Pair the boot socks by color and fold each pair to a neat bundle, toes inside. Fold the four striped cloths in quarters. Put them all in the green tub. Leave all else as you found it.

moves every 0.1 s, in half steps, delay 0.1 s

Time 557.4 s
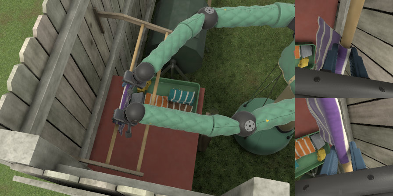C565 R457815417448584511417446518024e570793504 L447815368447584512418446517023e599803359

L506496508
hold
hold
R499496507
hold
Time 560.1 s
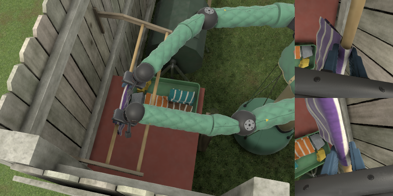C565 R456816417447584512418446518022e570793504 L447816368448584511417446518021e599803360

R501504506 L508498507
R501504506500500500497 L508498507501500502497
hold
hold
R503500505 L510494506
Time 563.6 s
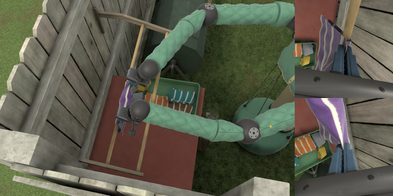C565 R462808417447584512418446518003e571789507 L452808368447584512418445517003e603803350

hold
hold
hold
hold
hold
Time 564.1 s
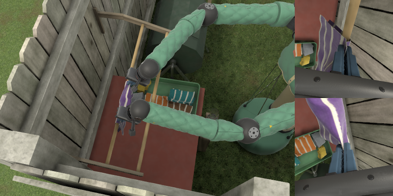C565 R462808417447584512418446518003e571789508 L452808368447584511418445517003e603803350

hold
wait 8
L506496504500500500490
R505494502 L508492503
R515478499500500504500 L515476499502500504500
R528460498502500508500 L525456497502500508500
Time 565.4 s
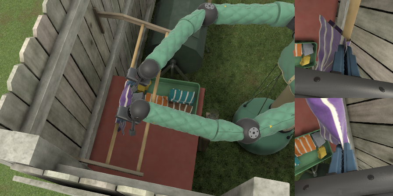C565 R462808417447584512418446518003e571788508 L452808368447584511418446517003e603803350

R541456494502500510500 L539452493502500510500
R553462491502500510500 L550458490502502510500
R567474486502500510500 L565472483503500512500
R577480481502500510500 L577480481503500512500e536536426
R588488476502500510500e497510504 L589488478505500511500
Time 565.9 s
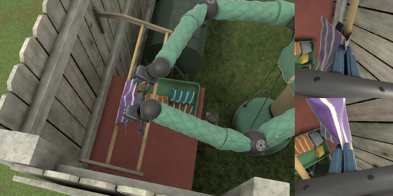C565 R473799415440579513423438517003e572784514 L462799366440579512423439517003e610808334

R597492476502500510500 L597492476504502509500
R600500477502500510500 L600498477504502509500
R598502478502502508500 L598502478502502508500
R597510481501502506500 L598510478501500506500
R598518478503500505500 L600516477503500505500
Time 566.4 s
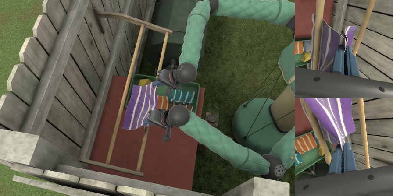C565 R497798408433572515429431515003e572782520 L486798360433572514429431515003e627819310

R594522480503500505500 L595522477503500505500e562542440
R589528478503500505500 L587528479503502505500e566540443
R569530483501500506500 L569532483503502505500
R554536488e499504483 L554538488503500505500
R537548494499500498500e500498487 L538548491499500498500
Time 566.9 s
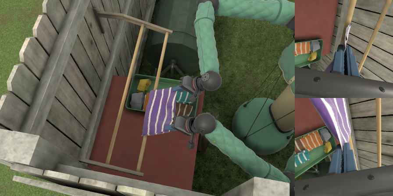C565 R520805403428568515434427514003e572783520 L509805354428568515433427514003e646828293

R527560496498500492500e497510484 L526560494498500492500
R521576497497500488500 L520576495497500488500
R518590496496500486500 L518590496496500486500
R514596496498500486500 L514596496496500486500
R510594498498500486500 L509594496497500488500
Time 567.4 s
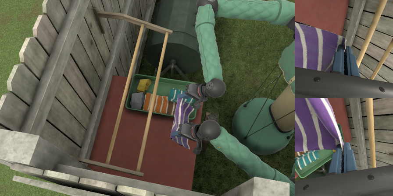C565 R527823401433572514429431515003e571787519 L516823351433573514429431515003e653835288

R508592498496500486500 L507592497498500486500
R505588502495500485500 L504584498498500486500
R501584502495500485500 L501584502495500485500
R495584504497500484500 L496582502495500485500e482522517
R493584503497500484500 L493584503495500485500
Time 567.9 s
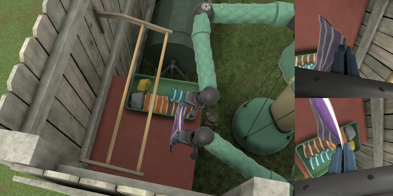C565 R528847399443581512421441517003e568802520 L517847350442581512421441516003e655843288

R490582502496500486500 L488582503497500484500
R486582504496500486500 L485582505497500484500
R483582506495500485500 L482580504496500486500
R477582508495500485500 L478582506496500486500
R477576508496500486500 L477576507496500486500
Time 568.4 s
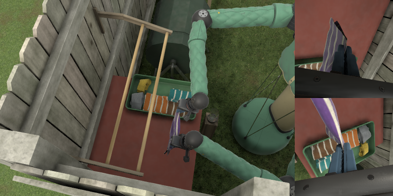C565 R524869400454588510414453519003e567816520 L513869350454588510414453518003e651848293

R486548507 L485548505498500490500
R497514504498500496500
hold
hold
hold
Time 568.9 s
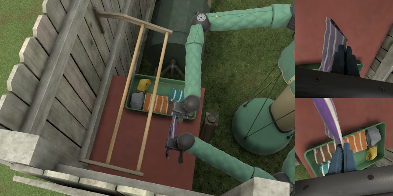C565 R520880400461592509411460520003e567822520 L509881350460591509411459519003e647851296

hold
R497500504 L497498504
R497500504 L497498504
R499498503
L502494504
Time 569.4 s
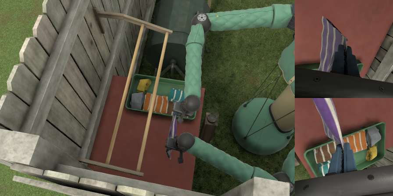C565 R520880401461592509411460520003e567823520 L509881350460591509411459519003e646851297

hold
hold
hold
hold
hold
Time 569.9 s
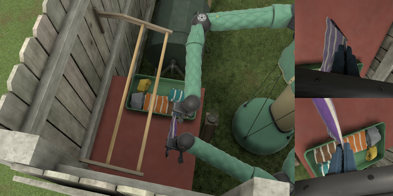C565 R520880400461592509411460520003e567823520 L509880350460591509411459519003e646851297

hold
hold
hold
hold
hold
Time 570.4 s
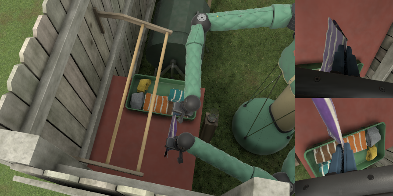C565 R520881400461592509411460520003e567823520 L509880350460591509411459519003e646851297

hold
hold
hold
hold
hold
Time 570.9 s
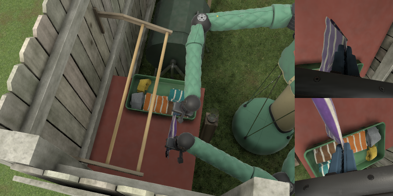C565 R520880400461592509411460520003e567823520 L509880350460591509411459519003e646851297

hold
hold
hold
hold
hold
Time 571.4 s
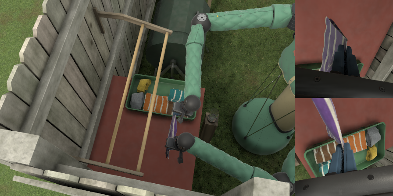C565 R520880400461592509411460520003e567823520 L509880350460591509411459519003e646851297

hold
hold
hold
hold
hold
hold
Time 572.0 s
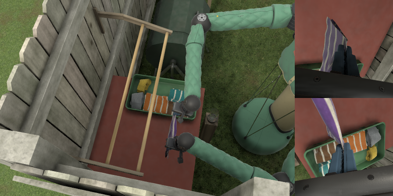C565 R520880400461592509411460520003e567823520 L509880350460591509411459519003e646851297

hold
hold
R486534507 L486534507
R470570512 L470572512499500498500e464528541
R463586515499500498500 L463588515e460534547
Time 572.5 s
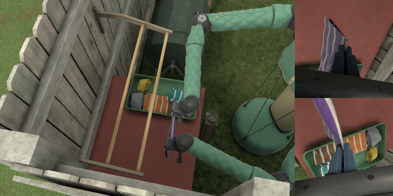C565 R519883401461592508411460520003e567824520 L508882350460591509411459519003e646852298

R463576515 L462580513499500498500e462530547
R468564513499500498500 L469568510499500498500
R475554512499500498500 L476556509
R480546509499500498500 L480546509497500499500
R480540509499500498500 L480540509
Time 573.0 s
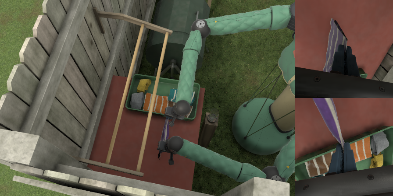C565 R509904404463592508410462520003e568834519 L498905353463592509410462519003e640859306

R481530507 L479528508499500498500
R480524509 L479522508
R484518508 L483518506
R492518506 L492518506
R507516501501500502500 L507516501499500503500
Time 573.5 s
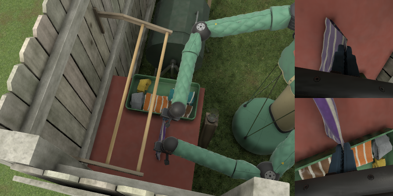C565 R503912405463593508409463520003e569838518 L492913354464593508409463520003e635862312

R522518496500500504500 L523516498500500504500
R539520493500500504500 L539518493501500506500
R549524492501500506500 L549522490503500505500
R551528491502500508500 L550528490503500505500
R549534492502500508500 L549534492503500507500
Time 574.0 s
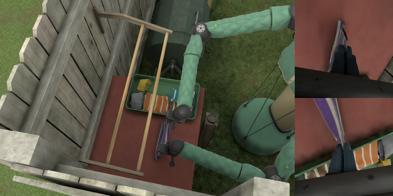C565 R511918403460591509411459520003e569841518 L500919352460591509411459519003e642866307

R550540490503500507500 L549540492502500508500
R553544491503500507500 L551544491502500510500e541524479
R557546489502500510500 L555546490503500512500
R557548489502500514500 L557546489504500514500
R558548488502500514500 L556546491502500514500
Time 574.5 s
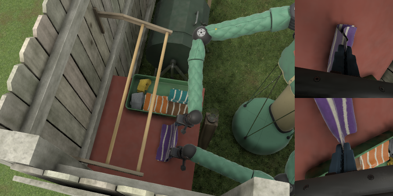C565 R525930400452587511415451519003e570847516 L513931350452587511415451518003e656872298

R557548489504500514500 L553544491502500514500
R551542491505500515500 L550540490502500514500
R547536491503500516500 L547534491505500515500
R547532491503500516500 L543530493504500518500
R543528493503500516500 L541526494503500516500
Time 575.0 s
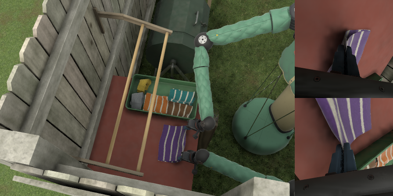C565 R538942397441579513422439517003e572854510 L526942347441579513422439516003e673878291

R539522493502500514500 L538522496502500514500
R537522494503500512500 L537520494504500514500
R531518496503500512500 L533518495504500514500
R529514495503500512500 L529514495503500512500
R517506499502500508500 L517508499
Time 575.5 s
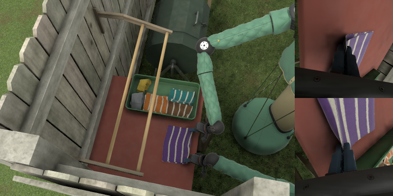C565 R547948396432572515430431515003e575860504 L535948345432572515430430514003e686882288

R507500501
hold
hold
hold
hold
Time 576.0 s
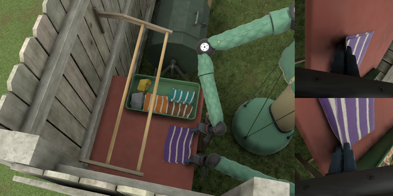C565 R549949395430570515432428515003e575861503 L536949345430570515432428514003e689883288

R506496504 L506496499
R509496505500500500507 L507496497498500501510
L505494497498500501507
R504494503500500500512 L503492501500500500517
R502492504 L501492502
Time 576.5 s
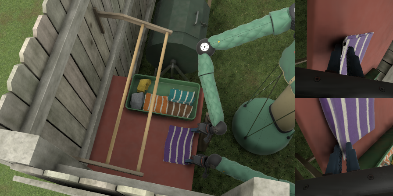C565 R549949395430570515432428515019e575861503 L537949344430570515432428514009e690883287

R504492503 L504492503
R511492499e499492485 L512492501
R522494496e498484472 L522494499
R531494494e497476466 L531496494
R532494494499502498506e499486474 L535494495500500500506
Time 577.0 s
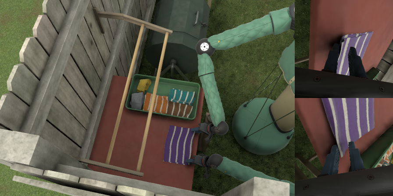C565 R552948395430570515432428514020e574858501 L540948344430570515432428514020e691882286

R526472490493504490500 L533476500503496492500
R520458491486510480509 L528460507504492485510
R506454493482518480500 L514456511508486483500
R496470495481526483504 L507474514510482484503
R485476496482528484500 L501482515511480486500
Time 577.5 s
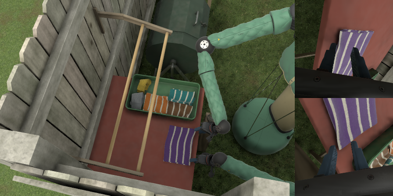C565 R557941392440579514426439528033e573855503 L546941344435575513425434506033e694878283

R478476495482528486503 L498482514511480486504
R471478496482530486500 L498482514512478488500
R466480498482530486504 L498484514512478488503
R461482501482530486500 L497486517511478486500
R458482500481530487503 L493486519511480486503
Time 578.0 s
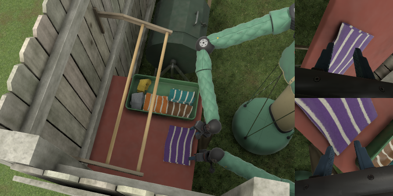C565 R549936391455588515430455555040e574859506 L545938347442581510419444484040e690879285

R456486501481528487500 L494490520512480488500
R455488499481528487503 L496492520512480488504
R456490496482530486500 L496492520512478488500
R460490495482530486504 L495492518511478486503
R465492492481528487500 L499494521511480486500
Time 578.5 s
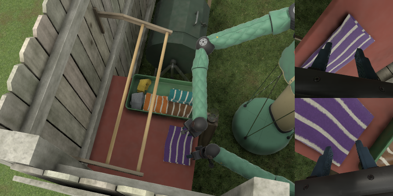C565 R537933390471595511444474578050e575862508 L543937351450586509418457463050e684882289

R468496493482528486500 L499494521512478488500
R472498491487528486500 L500496520511474490500
R473498490492528488504 L501498522512472492505
R475498490495528489500 L501500522512470492500
R476502491497528488500 L502502519512468492500
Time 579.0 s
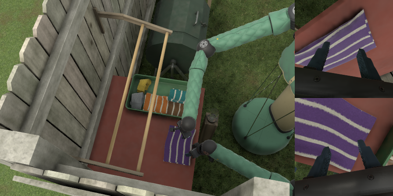C565 R529933387485599505463490593054e577866505 L542936356457590509425470441055e679886293

R477502489497528488500 L501502522512468492500
R478506491495528489504 L502504523512468492504
R476506487495528489500 L503506525512468492500
R479508488497526488500 L505508524512470492503
R480508485496528486500 L505508524512468492500
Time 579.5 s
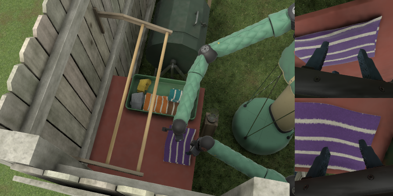C565 R522936383497600504487496599058e579868497 L542938361461592507444482419062e676892298

R479510483494528487504 L503510525513468494500e481522529
R479512483495528489500 L504512527512468492500
R481514483495528489500 L505514524512468492504
R483516482497526488500 L506514526512470492500
R483516483497526488500 L507514525512470492500
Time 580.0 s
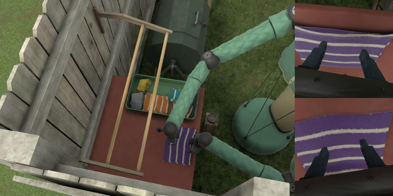C565 R516940378510600499512500599062e582869485 L543942367465593507469495405066e674897304

R495508489497516495500 L503506516507482497500
R500502500497506499503
hold
L504496503
hold
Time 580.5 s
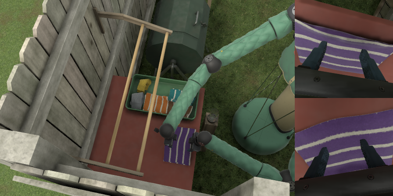C565 R515942376514599497521500598065e584869479 L543944370466594507479500402066e674901307

R503496501
hold
hold
hold
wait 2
R504494503
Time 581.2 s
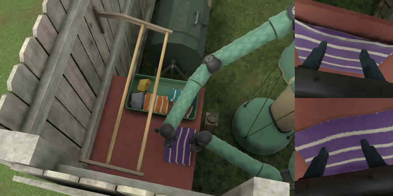C565 R515942376514599497521500598065e584869479 L543944370466594507479500402066e674901307

R505494502 L504496503
hold
hold
hold
R505506502499498498500 L501508502500498500500
R507516501498496496500 L501520502502496499500
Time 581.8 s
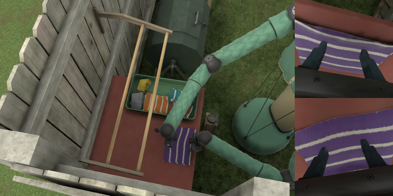C565 R515942376514599497521500598065e583869479 L543944370466594507479500402066e674901307

R509520500498496496500 L502524504502494499500
R505516502498496496500 L501518502
R505512502 L501514502
R504508500 L501514502
R504506500500500500500 L502512504500498500497
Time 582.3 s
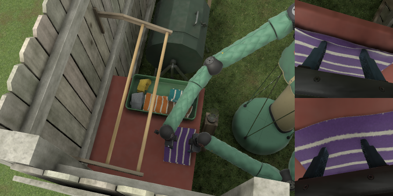C565 R516947375517598496518501598065e585871477 L543950370467594507482501402066e675903309

R503502501 L504508503
R504500503 L504504503500500500500
L502504504
hold
L502502504500500500492
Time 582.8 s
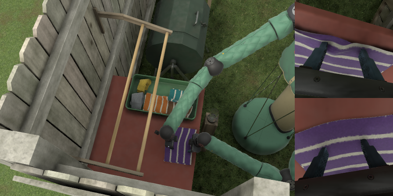C565 R516948375517598496518500598065e586871475 L543951370466594507482501402063e675904309

hold
L502502504502500499503
hold
L502502504502500499495
L502502504500500500490
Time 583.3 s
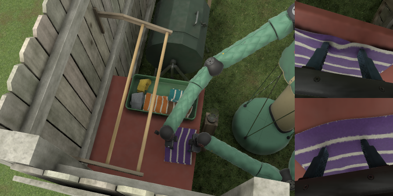C565 R516948375517598496518500598065e586871475 L543951370466594507483501402058e675904309

L502502504500500500490
hold
L504502503502502499503
hold
L504502503502500499490
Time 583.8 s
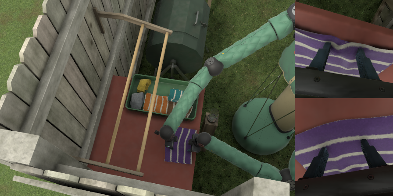C565 R516948375517598496518500598065e586871475 L543951370466594507482501402051e675904309

L502502504500500500490
L502502504500500500490
hold
L504502503502500499504
hold
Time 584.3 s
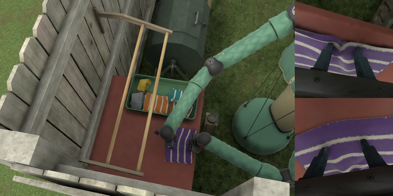C565 R516948375517598496518500598065e586871475 L543951370466594507482501402041e675904309

L504502503500500500490
L502502504500500500490
L502502504502500499490
hold
hold
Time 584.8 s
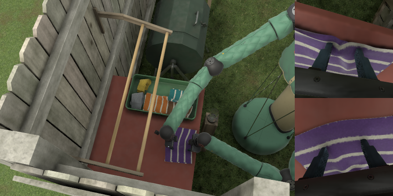C565 R516948375517598496518500598065e586871475 L543951370466594507482501402045e675904309

L502502504499500498503
L502502504499500498496
L504502503
hold
hold
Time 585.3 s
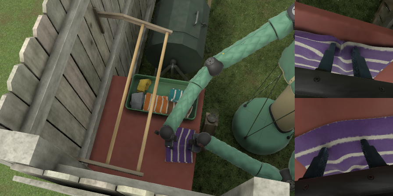C565 R516948375517598496518500598065e586871475 L543951370467594507482501402032e675904309

L502502504500500500490
hold
L503502505502500499504
L502502504502500499496
hold
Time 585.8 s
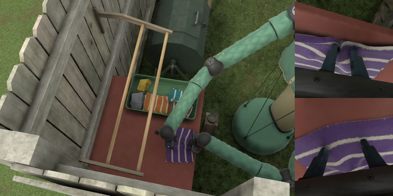C565 R516948375517598496518500598065e586871475 L543951370467594507482501402026e675904309

L504502503500500500490
hold
L502502504500500500503
L502502504500500500495
hold
